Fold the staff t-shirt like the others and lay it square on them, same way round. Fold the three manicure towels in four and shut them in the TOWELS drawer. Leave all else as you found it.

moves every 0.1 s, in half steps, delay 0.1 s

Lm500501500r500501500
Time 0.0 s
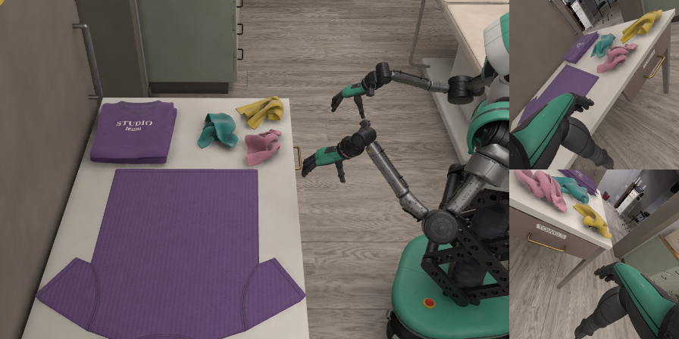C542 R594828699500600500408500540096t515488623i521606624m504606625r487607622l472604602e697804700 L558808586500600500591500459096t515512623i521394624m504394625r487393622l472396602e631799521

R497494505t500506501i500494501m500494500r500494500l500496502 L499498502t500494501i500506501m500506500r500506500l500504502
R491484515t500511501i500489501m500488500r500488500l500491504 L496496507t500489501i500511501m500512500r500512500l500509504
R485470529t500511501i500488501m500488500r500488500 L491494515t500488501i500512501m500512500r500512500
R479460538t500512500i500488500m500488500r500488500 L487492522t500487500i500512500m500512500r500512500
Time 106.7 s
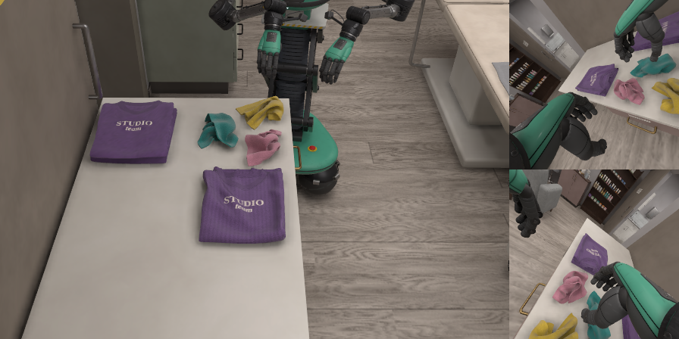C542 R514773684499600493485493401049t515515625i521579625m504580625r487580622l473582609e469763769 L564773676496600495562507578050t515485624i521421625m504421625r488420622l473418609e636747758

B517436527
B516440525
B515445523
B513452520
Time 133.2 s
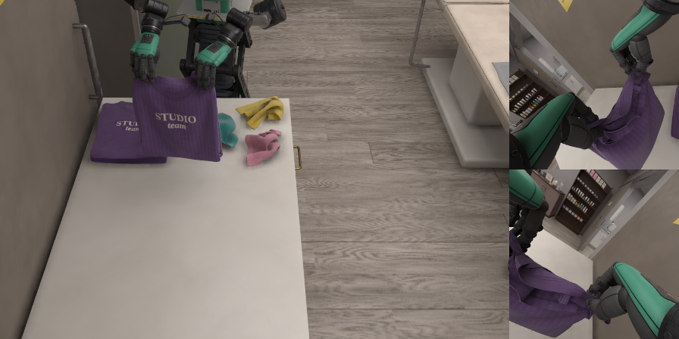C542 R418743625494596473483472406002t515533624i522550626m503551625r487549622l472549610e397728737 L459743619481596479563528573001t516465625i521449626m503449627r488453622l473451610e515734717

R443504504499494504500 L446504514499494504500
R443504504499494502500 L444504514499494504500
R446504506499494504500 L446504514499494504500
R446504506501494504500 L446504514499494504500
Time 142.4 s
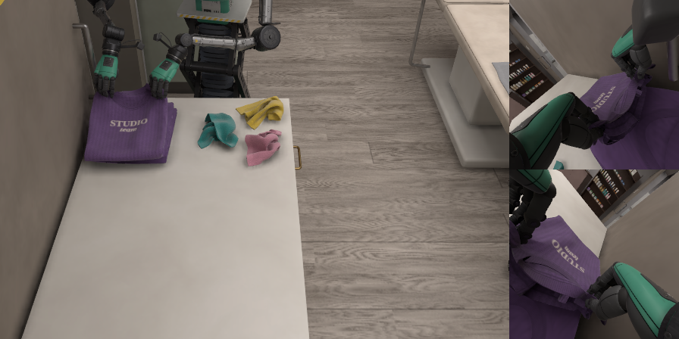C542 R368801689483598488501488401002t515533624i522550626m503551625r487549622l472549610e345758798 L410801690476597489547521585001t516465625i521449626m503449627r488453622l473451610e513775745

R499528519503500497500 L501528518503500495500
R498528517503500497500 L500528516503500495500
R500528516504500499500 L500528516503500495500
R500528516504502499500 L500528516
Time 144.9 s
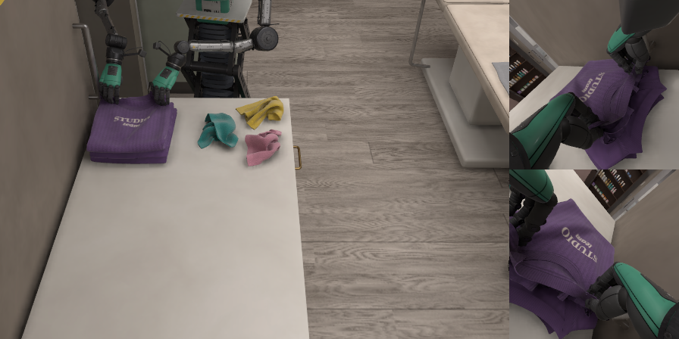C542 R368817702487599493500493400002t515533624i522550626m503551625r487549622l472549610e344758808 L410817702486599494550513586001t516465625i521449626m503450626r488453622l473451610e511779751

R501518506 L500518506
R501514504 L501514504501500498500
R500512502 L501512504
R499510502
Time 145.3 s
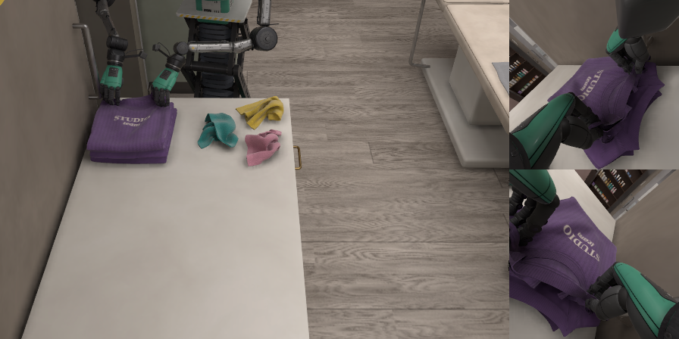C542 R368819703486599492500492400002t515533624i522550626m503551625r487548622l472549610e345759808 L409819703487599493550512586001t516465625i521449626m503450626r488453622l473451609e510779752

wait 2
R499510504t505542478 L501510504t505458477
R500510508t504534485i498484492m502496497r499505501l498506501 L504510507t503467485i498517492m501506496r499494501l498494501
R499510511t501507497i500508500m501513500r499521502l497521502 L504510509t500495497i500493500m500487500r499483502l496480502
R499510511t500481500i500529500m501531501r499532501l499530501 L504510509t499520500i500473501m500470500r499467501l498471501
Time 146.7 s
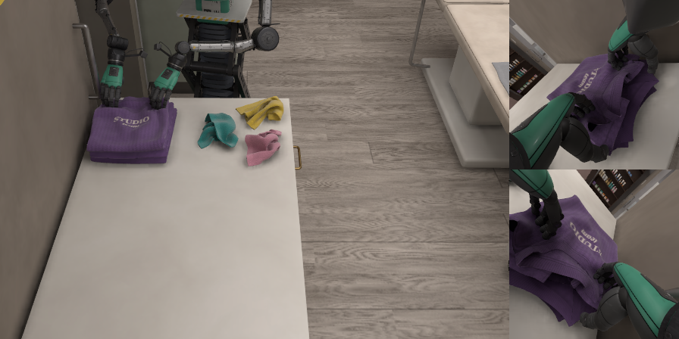C542 R368821706486599493500493400069t515509624i521593623m505592624r487585621l472586609e344758811 L411820706488599494550511586072t515496624i521410624m505407623r488412621l472413609e512780753

R500500506i500495501m499496501 L503500505t503460494i499520499m500512501r500504500
R500500506i500497501m499495502 L503502505t503461490i499520497m500513499r500504500l500502500
R500500506i500497500m499496501 L503502505t502478493i500516497m500513499r500509500l500507500
R500500508i500497500m500496501 L504502507t500497500i500508499m500511500r500513500l500512500
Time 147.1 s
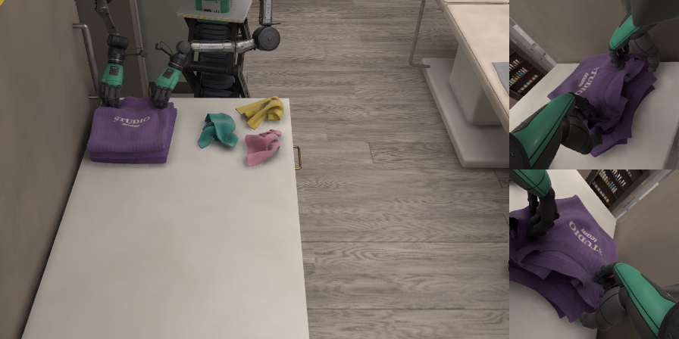C542 R368821707486599493500493400063t515509624i521585625m504589625r487585621l472586609e343757812 L412821707488599494550511586022t517461619i520430624m504418624r488416622l472416609e513780754

R500500508m500496500 L504502507t499509505i500503500r500513500l500512500
R500500506 L504502507t499511505i500500501r500510500l500508500
R500500506m500497500 L504502507t499509504m500503500r500507500l500505500
R500500506 L504502507t499507502i500499501
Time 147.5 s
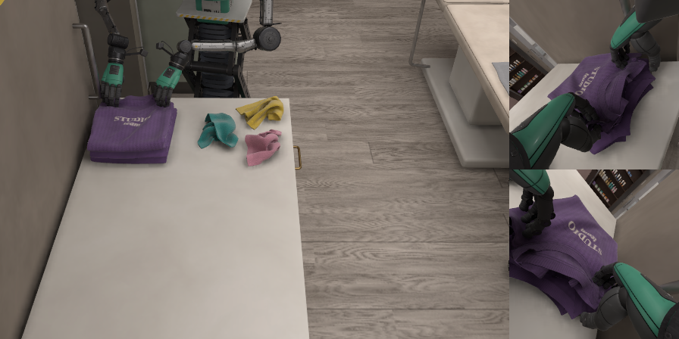C542 R368821709486599493500493400060t515509624i521584625m504585625r487585621l472586609e343756813 L412820708488599494550512586016t516462621i520435624m504426625r488430622l472429609e514780754

Lt499505502l500502500
Lt500504501m500502500r500502500l501502500
Ri500499501 Lt500503501i500499500
hold
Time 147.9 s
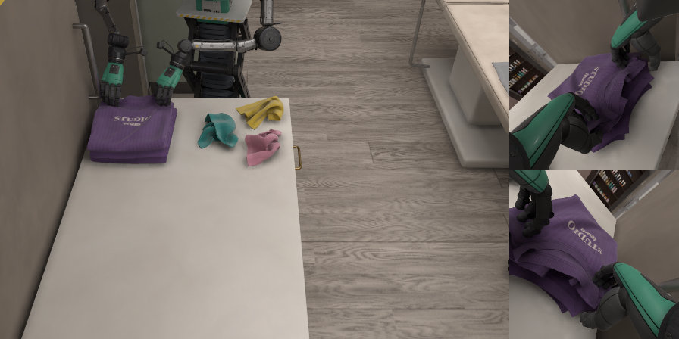C542 R368821709486599493500493400060t515509624i521584626m504584626r487585621l472586609e343756814 L413820709488599494550512586025t515470624i520434625m504426625r488433622l473433609e514781755

Ri501500500 Lt500502500
R500500502 Lm500502500
Rm500500499 Lt500502500
hold
Ri500499500
hold
Rm500500501 Lt500509501i501491501m500499500r500490499l500489500
Ri499499500 Lt500515501i501483501m500493500r500486499l500485500
Lt500517501i501478500m500488500r500477498l500483500
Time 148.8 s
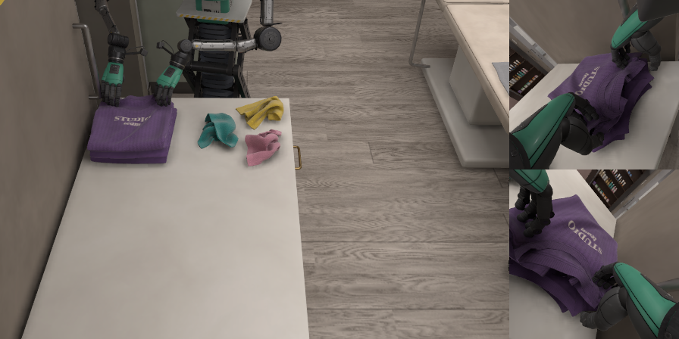C542 R368821710486599493500493400060t515509624i521584626m504584625r487585621l472586609e343755814 L413820709488599494550512586031t515474624i521431625m504426625r488432622l473431610e514781755

Lt500511500i500482499m500487500r500486499
Li500487499m500490500r500495500
Li500494499m500494500r500502501l500499500
Li500499499
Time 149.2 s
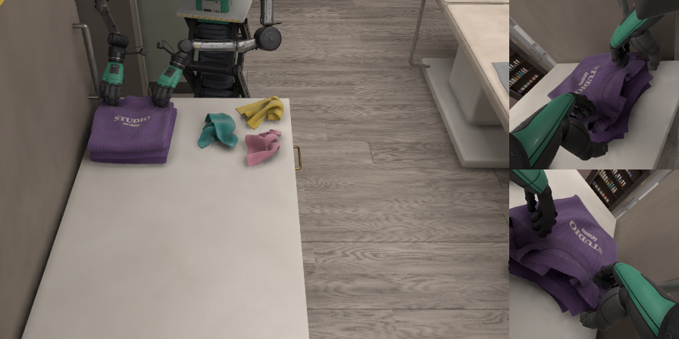C542 R368820710486599493500493400060t515509624i521585625m504584626r487585621l472586609e343755814 L413821710488599494550511586064t515490625i521408625m504413625r488412621l473414610e515781755

Li500502500
Ri501499500 Li500506501m500499501r500502500
Li500508501m500500501
Lm500501501
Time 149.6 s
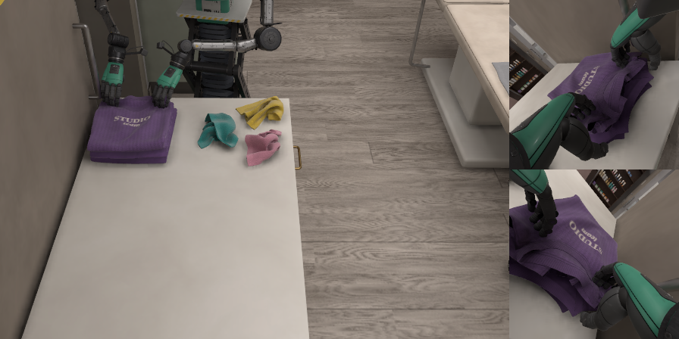C542 R368820710486599493500493400060t515509624i521584625m504584626r487585621l472586609e343755814 L413821709488599494550511586065t515491625i521410625m504412625r488415621l473413610e515781755

Rm501500499 Li500505501m500501501
Lm500502500
Li499503500
R502492500 L500494500m500502500
R502482500m499500500 L502484501
R502468500 L502470501m500502500
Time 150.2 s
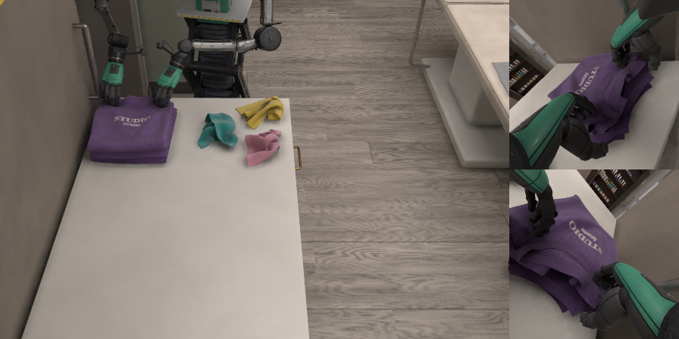C542 R368820710486599493500493400060t515509624i521584625m505584625r487585621l472586609e343755814 L413820709488599494550511586061t515491625i521416625m504414625r488415621l473413610e514781754

R502460500m499500501 L500462500i500499500
R503456497502500500500i499500500 L500458498501500498500r500499500
R503456495503500497500 L501456498503500495500
R504456493503500497500 L503456495502500493500
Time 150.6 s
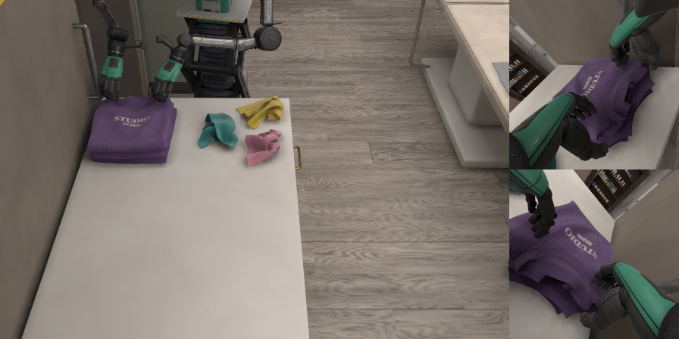C542 R369813710487599494500494400060t515509624i521584625m504585625r487585621l472586609e341752813 L413813709488599495550511586060t515491625i520417625m504416626r488416621l473413610e514780753

R506458490503500497500e490484486 L504456493503500495500
R507456488503500497500 L506458492503500495500
R507458488503500497500 L510458491503500495500
R509458485 L512458489503500495500e496486478
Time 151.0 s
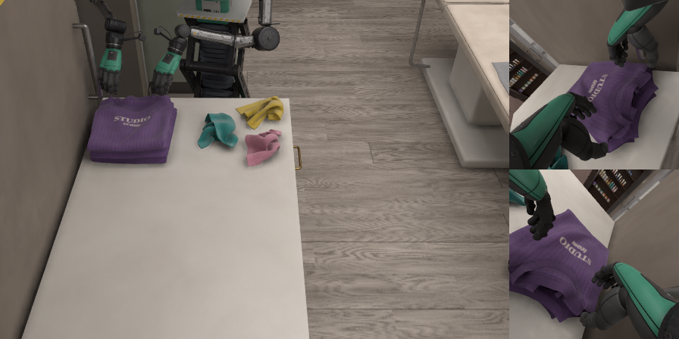C542 R370803708489599496500496400060t515509624i521584625m504584626r487585621l472586609e339749810 L414804708492600497550507586060t515491625i520416625m504416625r488415621l473413610e512778750

R510458483501500498500 L511458487503500495500
R512460481503502495500 L513458484502500493500
R512460481 L514460484
R511460479503500497500 L516460483503500495500
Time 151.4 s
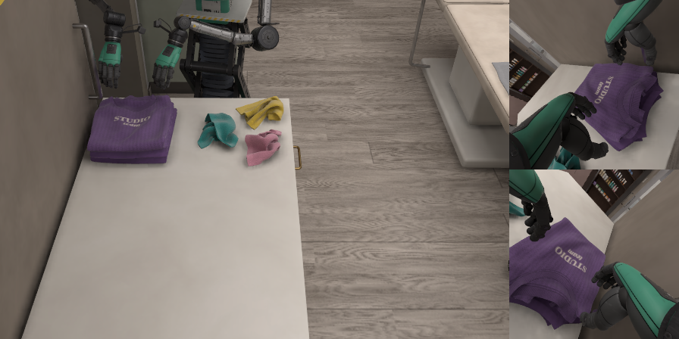C542 R372795705491600498500498400060t515509624i521584625m504584626r487585621l472586609e339750806 L417795705496600498551503586060t515491625i520416625m504416625r488415621l473413610e511775745

R513460478503500497500 L518460483503500495500
R512468481 L515468486503500495500
R511478485502500500500 L512476489
R504488491 L507486494
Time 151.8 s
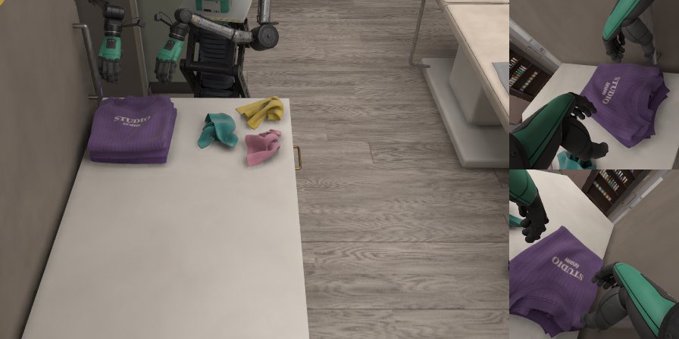C542 R375787700493600500499500400060t515509624i521584625m504584626r487585621l472586609e341751800 L421787702500600500551500586060t515491625i520416625m504416625r488415621l473413610e510773742

hold
R500498500
hold
hold
R500500500
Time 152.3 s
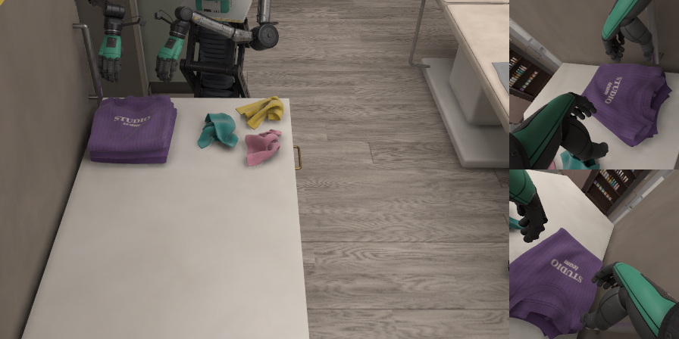C542 R375785699493600500499500400060t515509624i521584625m504584626r487585621l472586609e341752798 L422786701500600500551500586060t515491625i520416625m504416625r488415621l473413610e510772741

hold
R500502498 L500502498
hold
R500500500
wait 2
R508496500500502498500t500505500i500496500m500495500r500495500l500496500 L519494495500498500500t500496500i501505500m500505500r500505500l500504500e521488486
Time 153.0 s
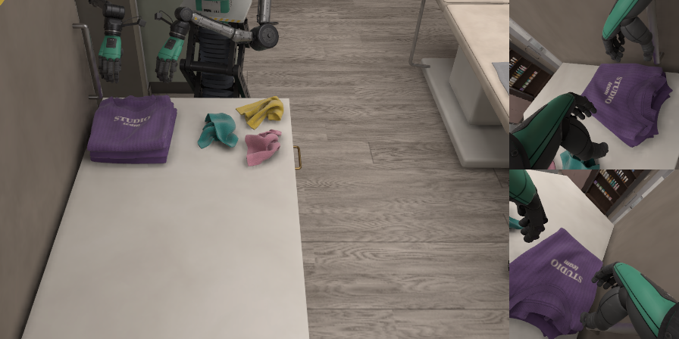C542 R375786699493600500499500400060t515509624i521584625m504584626r487585621l472586609e341752798 L421786701500600500551500586060t515491625i520416625m504416625r488415621l473413610e510772741

R516492498500504498500t501510500i500495500m500497500 L540490486500494500500e542482479
R528486495500506498500t500502500i500499500r500498500l500499500 L564488475500488500500t500496500e552484487
R536484495500508498500t500505500i500497500m500497500r500498500l500499500 L579486469500486500500t500492499i500503499m500502499l500501500
R538482496499508496500t500499500i500499500m500498500r500499500 L587482467500486500500t500499500i499500500m500500499
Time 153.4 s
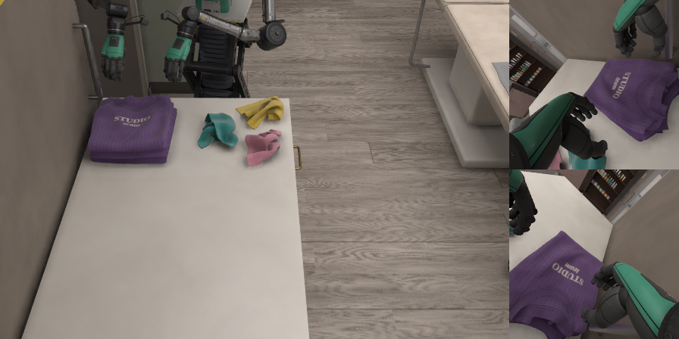C542 R379784698494600500496500400051t515515624i521580625m504581626r487581621l472583609e343753796 L431784697500600500545500589051t515487625i521421625m504421625r488420621l473418610e517769738

R536484497501508496500 L587482469500486500500i500499500
R536482495501508496500 L587482469500486500500t500502500m500499500
R536484495499508496500t500499500 L587482467500486498500m500500501
R536484495500510498500 L587484467500484498500
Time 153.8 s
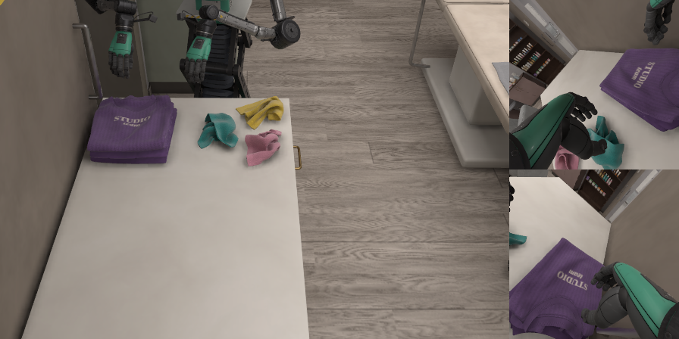C542 R387780697497600500490500401049t515515624i520579625m504579626r487580622l472582609e346756790 L450780690500600500536500593050t515486624i521421625m504420625r488420621l473418610e530768740

R536482495500510498500 L587482467500484500500
R538482494499508496500 L587482467500486500500
R536484497499508496500 L583482468500486500500
R528486497500506498500 L568486474500488500500e541482508
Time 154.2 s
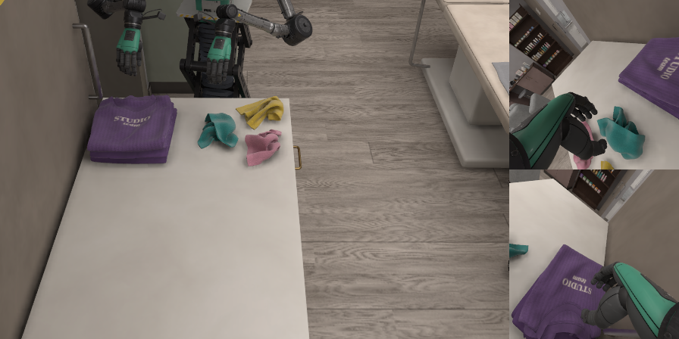C542 R395777696499600500483500401050t515514624i520579625m504579626r487580622l472582609e351759784 L468777683500600500525500597050t515485624i521421625m504421626r488420621l473418610e542765743

R520490499501504498500 L549490481500492498500e530484505
R510496499 L526494489500496498500
R502498500500502500500
hold
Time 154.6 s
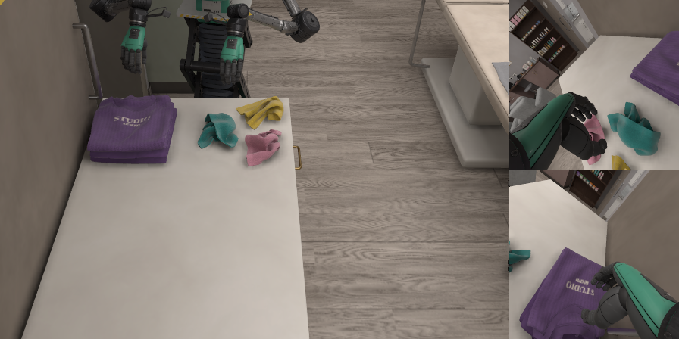C542 R399775696501600500480500402050t515514624i520579625m504579626r487580622l472582609e354760781 L477775680500600500520500598050t515485624i521421625m504421626r488420621l473418610e548763745

hold
hold
hold
B498501500
B494506503
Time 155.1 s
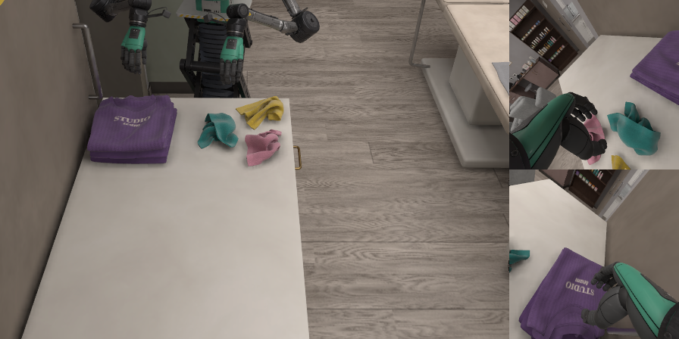C542 R399775696500600500480500402050t515514624i520579625m504579626r487580622l472582609e354760780 L477775680500600500520500598050t515485624i521421625m504421626r488420621l473418610e548763745

B487513506
B481521509
B475527511
B471531514
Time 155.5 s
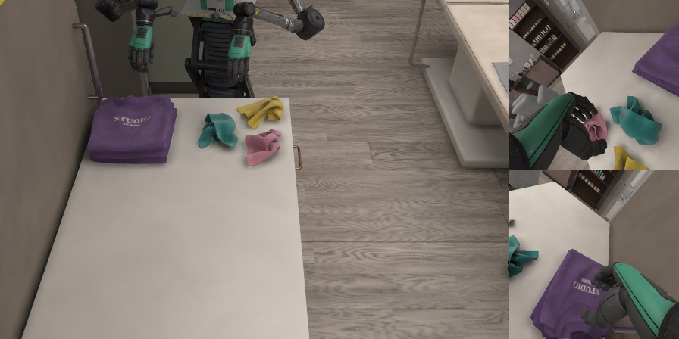C542 R407776699501600500482500402050t515514624i520579625m504579626r487580622l472582609e360760783 L486775685501600500518500598050t515485624i521421625m504421626r488420621l473418610e555763750

B467533515
B467534515
B467534515
B469532514
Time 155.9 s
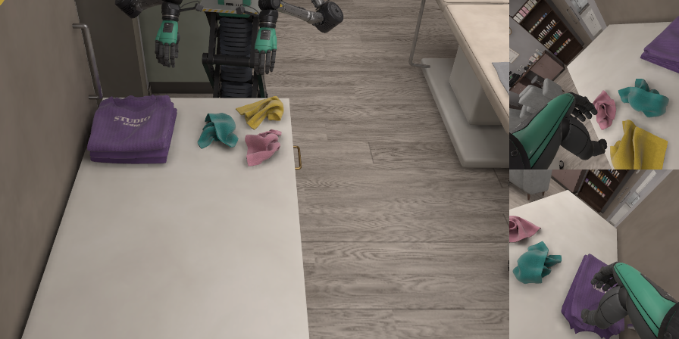C542 R430775708500600500486500401050t515514624i520579625m504579626r487580622l472582609e377760789 L509775697500600500514500599050t515485624i521421625m504421626r488420621l473418610e573763765

B473528513
B478523510
B483518508
B490511505
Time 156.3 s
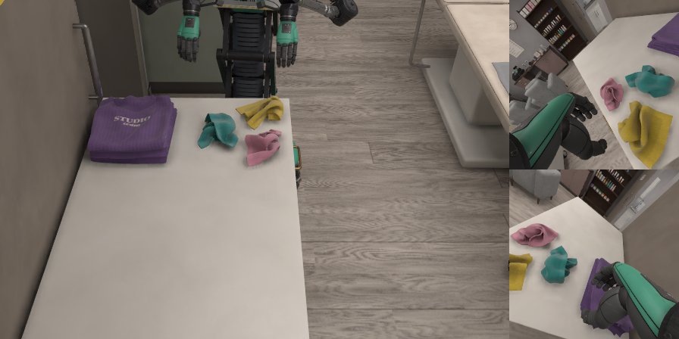C542 R447775716500600500489500401050t515514624i520579625m504579626r487580622l472582609e392760795 L527775708500600500511500599050t515485624i521421625m504421626r488420621l473418610e589763778

B496505502
B499504498
B498510495
B496518492
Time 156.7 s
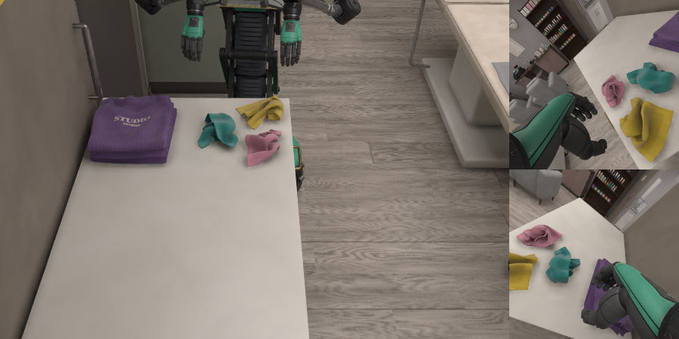C542 R449775717500600500490500401050t515514624i520579625m504579626r487580622l472582609e396760797 L529775709501600500510500599050t515485624i521421625m504421626r488420621l473418610e593763781

B494525490
B493531488
B492536486
B491541483
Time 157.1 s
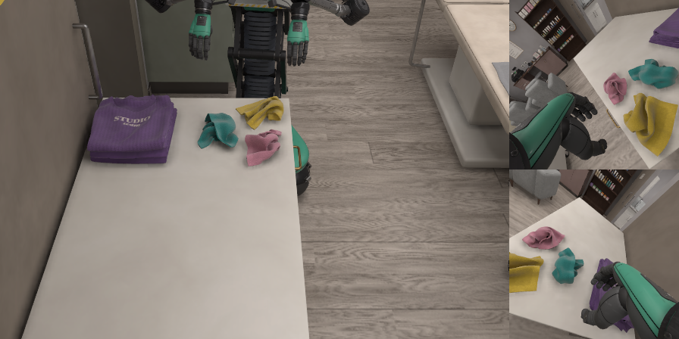C542 R457775721500600500486500401050t515514624i520579625m504579626r487580622l472582609e405760801 L537775710501600500514500599050t515485624i521421625m504421626r488420621l473418610e602763780

B490544481
B490547480
B490550480
B489552480
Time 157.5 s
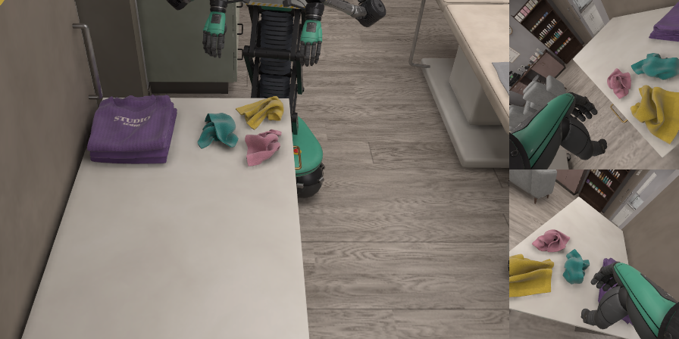C542 R471775725500600500481500402050t515514624i520579625m504579626r487580622l472582609e422760808 L549775710501600500519500598050t515485624i521421625m504421626r488420621l473418610e618763776

B489552479
B489551479
B489549480
B490547481
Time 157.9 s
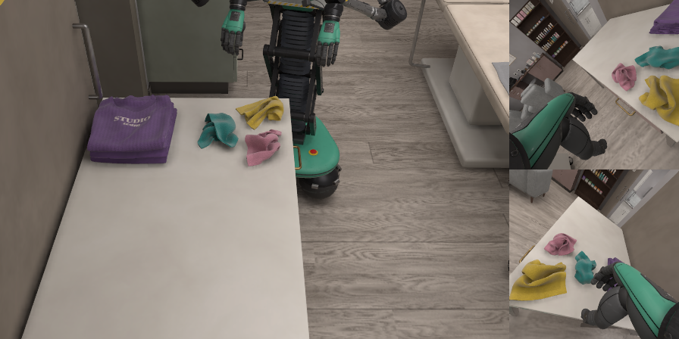C542 R487775729500600500475500403050t515514624i520579625m504579626r487580622l472582609e444760815 L565775709500600500525500597050t515485624i521421625m504421626r488420621l473418610e637763771

B491543482
B491539483
B492534486
B494529488
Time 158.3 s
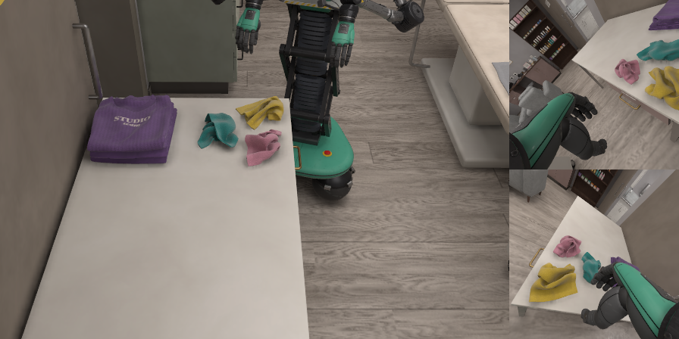C542 R500775732500600500470500405050t515514624i520579625m504579626r487580622l472582609e462760820 L577775708500600500530500595050t515485624i521421625m504421626r488420621l473418610e652763766

B495523491
B496516493
B498509496
hold
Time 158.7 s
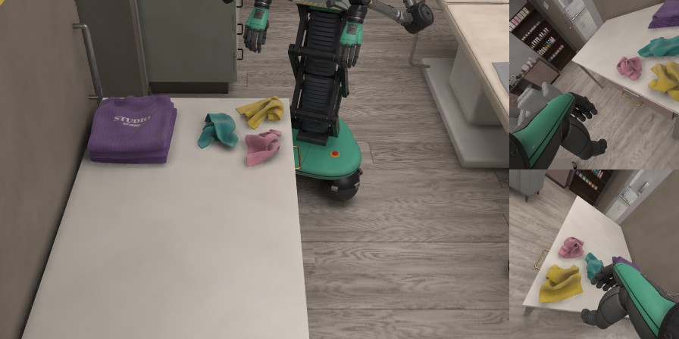C542 R507775733500600500467500405050t515514624i520579625m504579626r487580622l472582609e472760823 L583775707500600500533500595050t515485624i521421625m504421626r488420621l473418610e661763763

hold
hold
hold
hold
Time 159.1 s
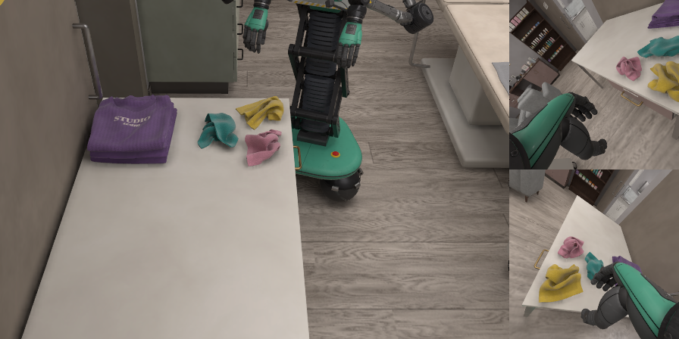C542 R506775733500600500467500406050t515514624i520579625m504579626r487580622l472582609e473760823 L582775707501600500533500594050t515485624i521421625m504421626r488420621l473418610e661763762

hold
B501504497
B504511490
B507521481
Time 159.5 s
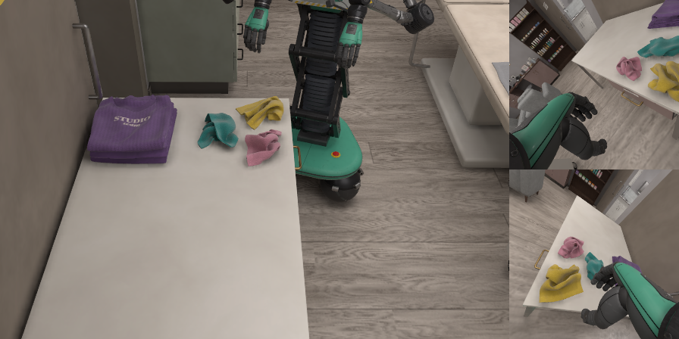C542 R507775733500600500467500406050t515514624i520579625m504579626r487580622l472582609e473760823 L582775707501600500533500594050t515485624i521421625m504421626r488420621l473418610e662763762

B510531473
B514540466
B517548459
B519554453
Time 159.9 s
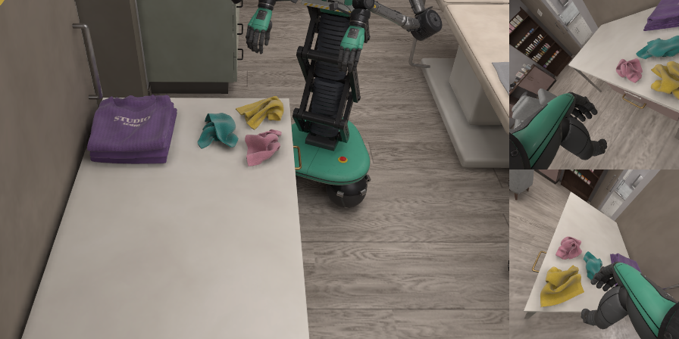C542 R510775731500600500459500409050t515514624i520579625m504579626r487580622l472582609e483760823 L583775698501600499541500591050t515485624i521421625m504421626r488420621l473418610e666763748

B521558449
B523561446
B523564444
B524565443
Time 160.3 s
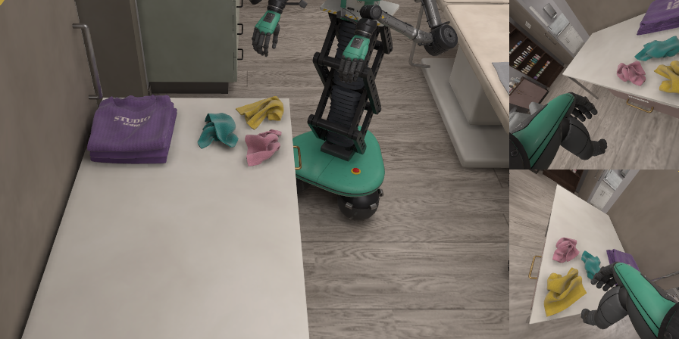C542 R516775725500600500445500416050t515514624i520579625m504579626r487580622l472582609e503760820 L583775681500600500555500584050t515485624i521421625m504421626r488420621l473418610e673763719

B524564443
B523562445
B520558449
B518552454
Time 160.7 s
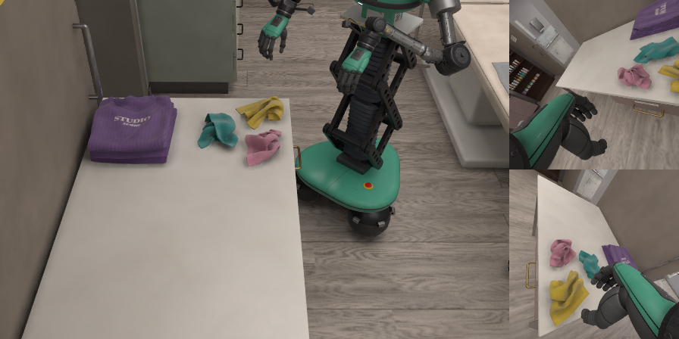C542 R522775718500600500432500427050t515514624i520579625m504579626r487580622l472582609e524760815 L581775663500600500568500573050t515485624i521421625m504421626r488420621l473418610e675763686

B516546460
B514539466
B511531473
B507521481
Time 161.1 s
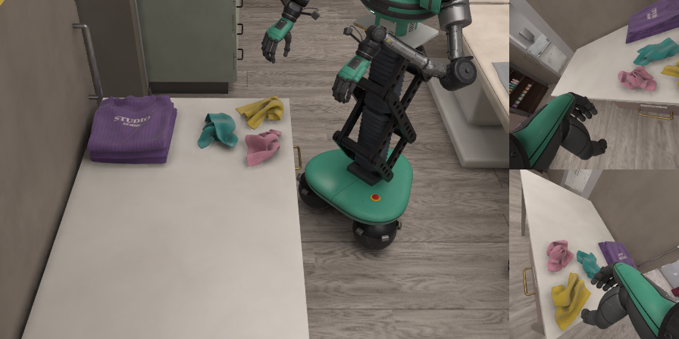C542 R524775713500600500424500435050t515514624i520579625m504579626r487580622l472582609e539760808 L577775652500600500576500565050t515485624i521421625m504421626r488420621l473418610e673763662

B503511490
B502506494
B506509488
B513519475
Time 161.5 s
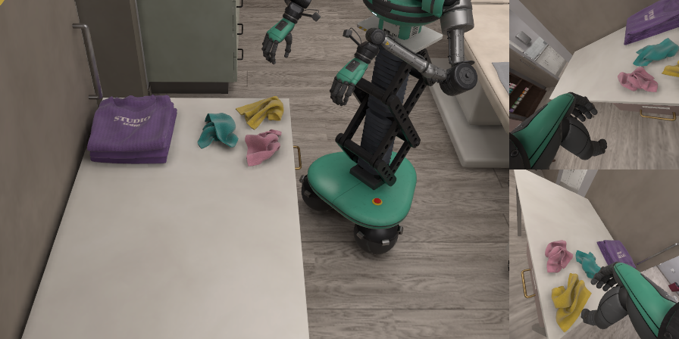C542 R525775712500600500422500437050t515514624i520579625m504579626r487580622l472582609e544760806 L575775650500600500578500562050t515485624i521421625m504421626r488420621l473418610e671763655

B521530461
B528539450
B533545441
B536550434
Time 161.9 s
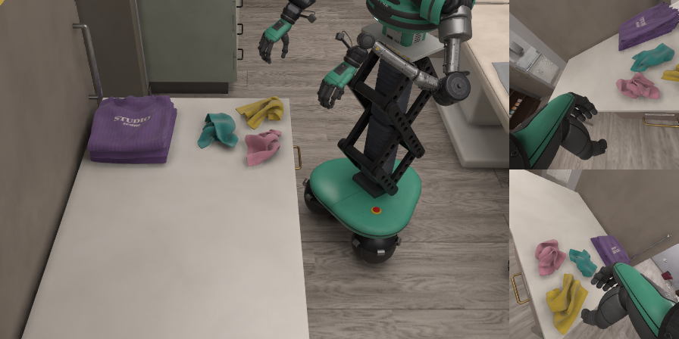C542 R521775710500600500415500448050t515514624i520579625m504579626r487580622l472582609e550760802 L563775642500600499585500552050t515485624i521421625m504421626r488420621l473418610e661763638

B538552430
B539552429
B538550431
B535547435
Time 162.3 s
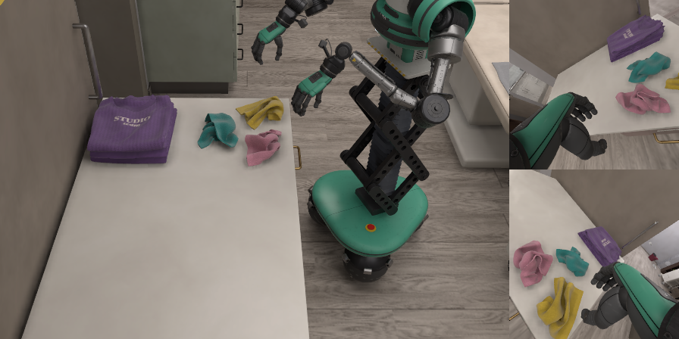C542 R514775708500600500406500466050t515514624i520579625m504579626r487580622l472582609e561760792 L541775632500600499594500534050t515485624i521421625m504421626r488420621l473418610e637763609

B531542443
B525535453
B518526465
B511516478
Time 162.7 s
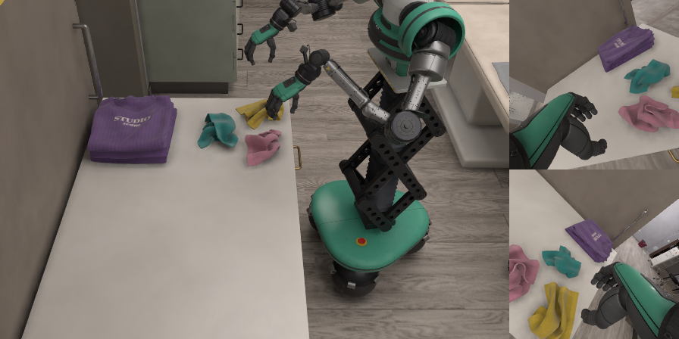C542 R508775707500600500402500482050t515514624i520579625m504579626r487580622l472582609e569760782 L523776628500600500598500518050t515485624i521421625m504421626r488420621l473418610e612763589

B504507491
hold
hold
hold
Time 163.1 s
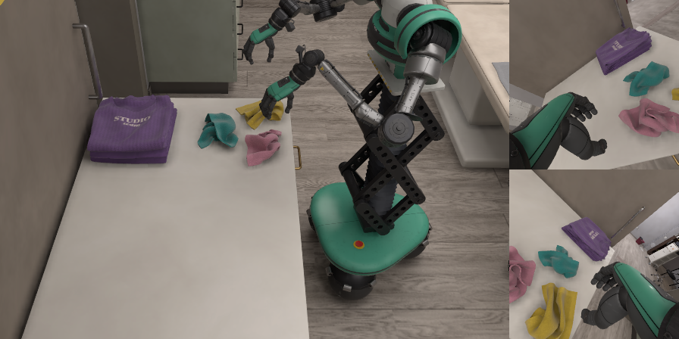C542 R508775708500600500401500484050t515514624i520579625m504579626r487580622l472582609e571760780 L520775629500600500599500516050t515485624i521421625m504421626r488420621l473418610e606763585

hold
hold
R500504498 L500506498
R500516502e502528493 L500516502e500524506
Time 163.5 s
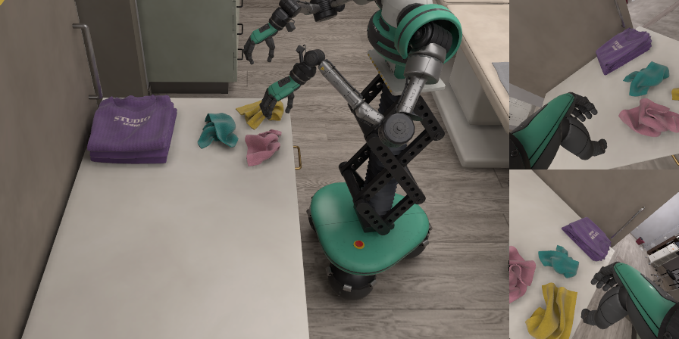C542 R507775707500600500401500484050t515514624i520579625m504579626r487580622l472582609e571760780 L520775628500600500599500516050t515485624i521421625m504421626r488420621l473418610e606763585

R500532502e503552487 L500532502e497548511
R502550500e503566487 L500548502e497562511
R498554500e504564491 L498554499e500560508
R500552500500500498500e504562491 L500552500e500558506
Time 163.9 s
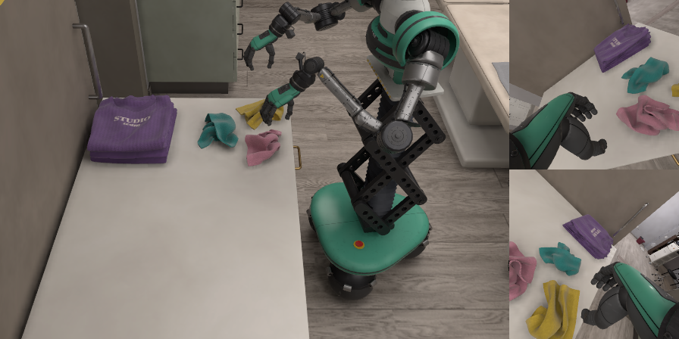C542 R508784708500600500401500484050t515514624i520579625m504579626r487580622l472582609e572769778 L520784629500600499599500516050t515485624i521421625m504421626r488420621l473418610e607771586

R500544500e499558490 L500544500500500500500e497554505
R500540500e498554492 L500538500e493552506
R500540500e496552493 L500540500e495552505
R500540500e498554492 L502542500e495552505
